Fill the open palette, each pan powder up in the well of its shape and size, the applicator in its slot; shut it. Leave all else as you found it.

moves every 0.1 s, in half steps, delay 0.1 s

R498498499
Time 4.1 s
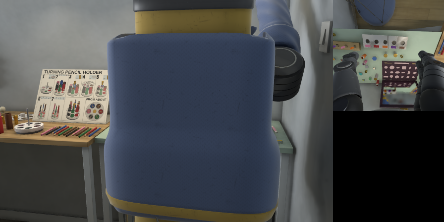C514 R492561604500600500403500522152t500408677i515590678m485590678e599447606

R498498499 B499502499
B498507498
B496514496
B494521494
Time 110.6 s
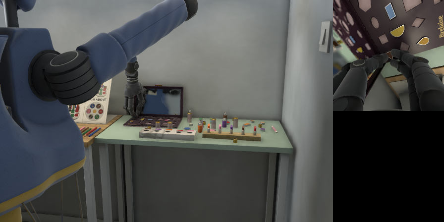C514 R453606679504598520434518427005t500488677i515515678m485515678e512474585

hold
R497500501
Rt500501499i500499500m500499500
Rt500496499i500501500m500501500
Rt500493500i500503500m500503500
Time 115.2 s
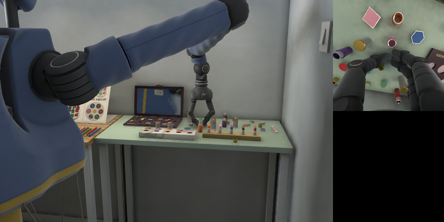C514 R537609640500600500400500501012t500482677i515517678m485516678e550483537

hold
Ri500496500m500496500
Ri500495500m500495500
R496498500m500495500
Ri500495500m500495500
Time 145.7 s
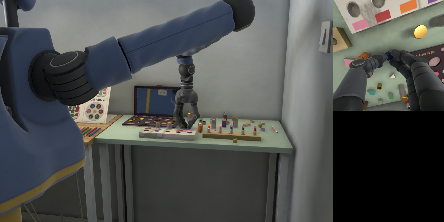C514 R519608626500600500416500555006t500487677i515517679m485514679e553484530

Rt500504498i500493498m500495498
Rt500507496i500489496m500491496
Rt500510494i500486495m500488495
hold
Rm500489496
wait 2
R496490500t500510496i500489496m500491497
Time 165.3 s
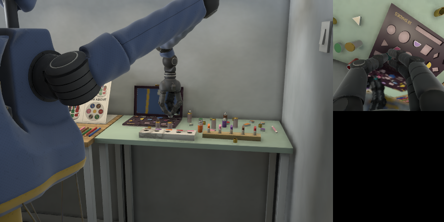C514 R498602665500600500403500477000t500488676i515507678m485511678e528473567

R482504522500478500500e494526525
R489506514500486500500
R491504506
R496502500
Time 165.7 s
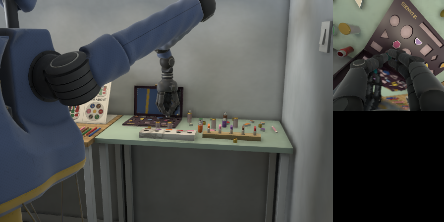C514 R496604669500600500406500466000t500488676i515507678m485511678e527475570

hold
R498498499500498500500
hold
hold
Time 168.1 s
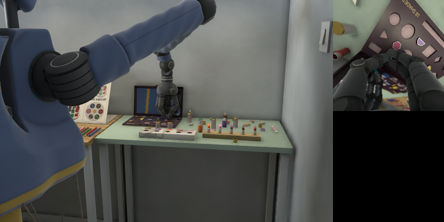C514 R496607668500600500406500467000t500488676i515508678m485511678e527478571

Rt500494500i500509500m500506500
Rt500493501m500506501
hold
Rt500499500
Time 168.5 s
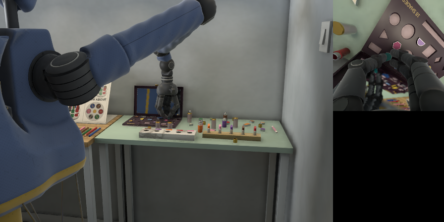C514 R496607668500600500406500467011t500482677i515515678m485516678e527478571

hold
hold
Ri500501501
hold
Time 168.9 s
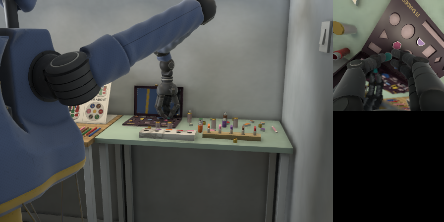C514 R496607668500600500406500467012t500482676i515516678m485517678e527478571

hold
R498484499
R503466495500498500500
R520440486500488500500
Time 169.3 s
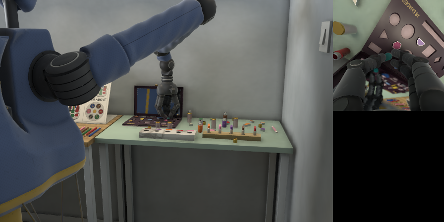C514 R496605668500600500406500466012t500482676i515517678m485517678e528476570

R539424474500476500500
R565434462500460500500e510454448
R586456451498448499500e529480440
R597478448498444499500e543508440
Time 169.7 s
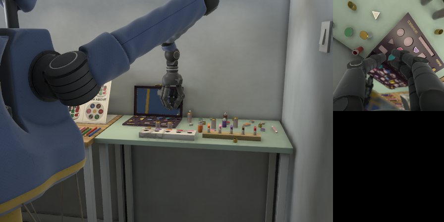C514 R507592662500600500416500445012t500482676i515517679m485517678e532468557

R601494449500442500500e542514441
R606498452500438500500e543524444
R605498454499438497500e536520452
R604498460499440497500e520504463
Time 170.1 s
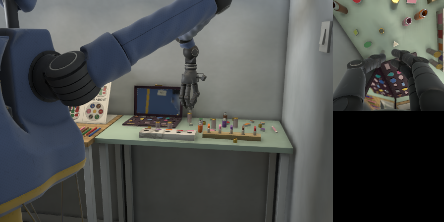C514 R531591651499600500449500414012t500482676i515517679m485517678e541471544

R605496465501440498500e510494471
R609494470501440498500
R612494474501438498500
R611496478499440497500
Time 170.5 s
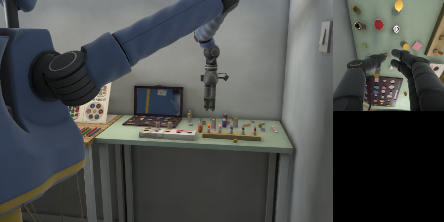C514 R555590644499600500492500400012t500482676i515517679m485517678e543469538

R614496482499440497500
R609496489501440498500e511532513
R604500490502444497500e520550514
R590518491500452496500e522560518
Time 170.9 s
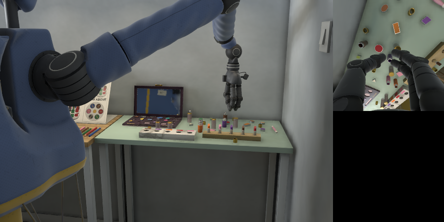C514 R580591641499600500537500407012t500482676i515517679m485517678e544474539

R569528495499462497500e520564521
R542530497499476497500e516556517
R520524498501488498500e511540509
R505510499e506524509
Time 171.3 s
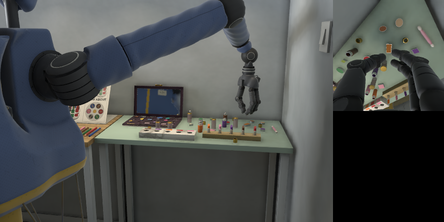C514 R594597640500600500558500419012t500482676i515517679m485517678e548484541

Re502514508
hold
hold
R499514502
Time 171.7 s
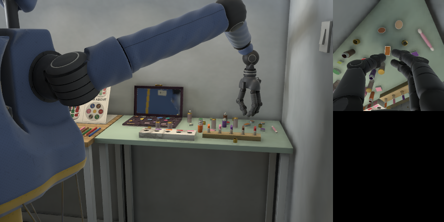C514 R595598640500600500559500419012t500482676i515517679m485517678e548484541

R499534502e511540513
R499542502e515552509
R500538500e512544507
R498526499e506532509
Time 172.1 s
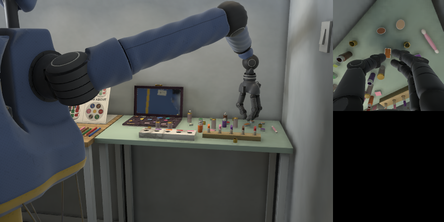C514 R595606641500600500559500419012t500482676i515517679m485517678e551492542

R497514498
R497504498
hold
hold
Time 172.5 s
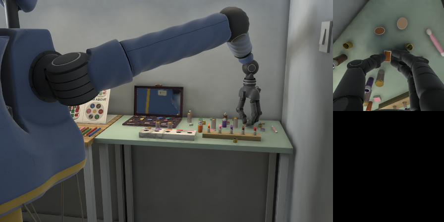C514 R595609640500600500559500419012t500482676i515517679m485517678e551493542

Rt500505500i500494499m500494499
R496496500
Ri500494500m500495500
Rt500505500i500501500m500501500
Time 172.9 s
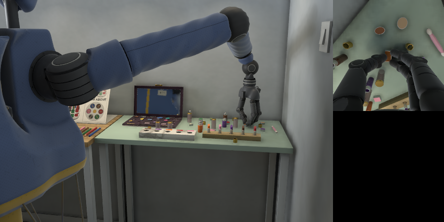C514 R595609640500600500559500419003t500486676i515512678m485512678e551493541

Rt500505500i500502500
Rt500505500
Rt500501499i500497499m500497499
Rt500504497i500493498m500493498
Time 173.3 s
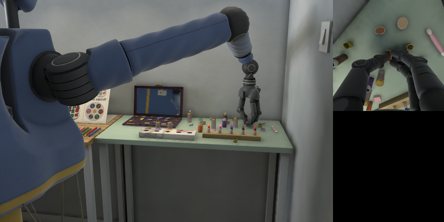C514 R595609641500600500559500419000t500491676i515513678m485514678e551493541

Rt500507496i500489497m500490497
Rt500509496m500491497
hold
Ri500492497
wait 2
R496486500t500508497i500493498m500494498
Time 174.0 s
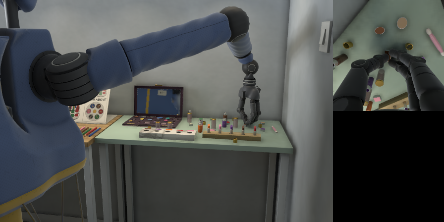C514 R595609640500600500559500419000t500490676i515510678m485510677e551493541

R491470499t500506497i500494498m500495498
R477444500501506498500t500505497i500495498m500496498
R459426499503510499500t500505498i500496498m500497499
R437432500504516500500t500504498
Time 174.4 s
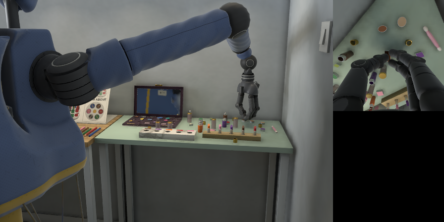C514 R590599641501600501556501417000t500490676i515510678m485510677e551488537

R417450502505522499500
R409474504507524500500i500497498
R404490508506524501500m500498499e509502473
R403498509508526502500t500503498i500497499e507504481
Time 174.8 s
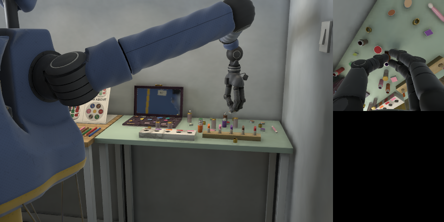C514 R572592641502600506540505409000t500490676i515510677m485510677e553485529

R403498514508526502500
R405498515508526502500t500503499
R407498519508526502500
R407498523508526502500
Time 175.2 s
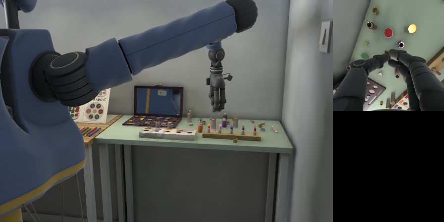C514 R551592645504599512521511403000t500489676i515510678m485510677e554486527

R406498528510524503500e499508518
R409498531510524503500e495506523
R412498533510526503500e493508531
R412500538510526503500e490510540
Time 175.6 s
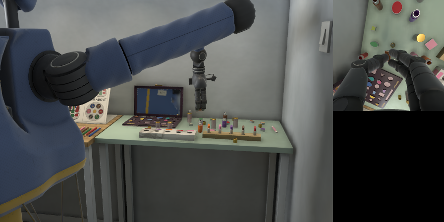C514 R531592652505598518501518402000t500490676i515510678m485510677e552486532

R412500541510524503500e488508544
R416508543509524505500e487514548
R420520543509524505500e486518550
R435536533507518504500e489526545
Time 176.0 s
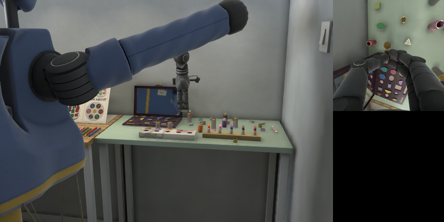C514 R513595661507597523482524405000t500490676i515510678m485510677e549487543

R451544524506512501500
R470538515504508500500
R487522506
R495508501
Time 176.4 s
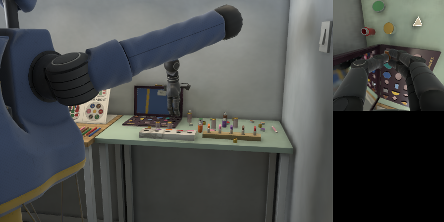C514 R506603665508596526476527407000t500490676i515510678m485510677e548492549

R496500500502500501500
hold
hold
R500504500
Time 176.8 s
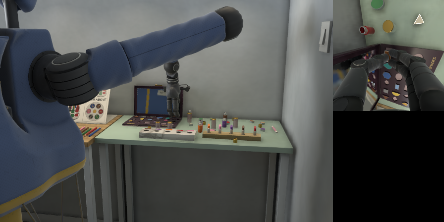C514 R506604665507596526476527407000t500490676i515510678m485510677e548493549

R499510502
R499510502498500499500
R498506499
R498504499
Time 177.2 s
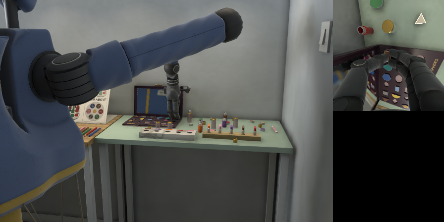C514 R506606665507596526476527407000t500489676i515509678m485510677e548494550

R498506499
hold
hold
hold
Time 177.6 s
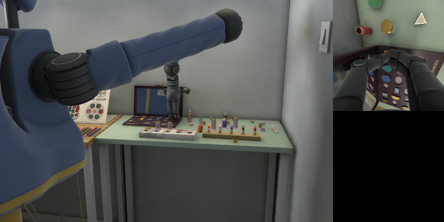C514 R506607665507596526476527407000t500489676i515509677m485509677e548494550

Ri500498499m500499500
Rt500501499i500501500m500501500
Rt500496500i500505500m500505501
Rt500493500i500507501m500507501
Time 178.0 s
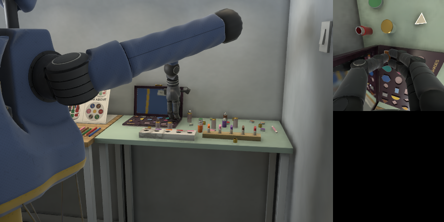C514 R506607665507596526476527407000t500489676i515510677m485510677e548495550

Ri500507501
hold
Rm500503500
Ri500503500
Rm500503501
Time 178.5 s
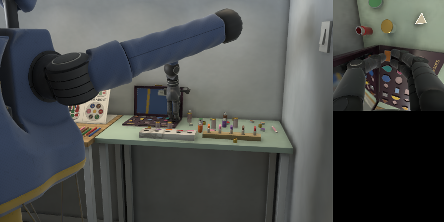C514 R506607665507596526476527407011t500482676i515516678m485516677e548495550

Rm500501501
Ri500502501
Ri500502501
Ri500501501
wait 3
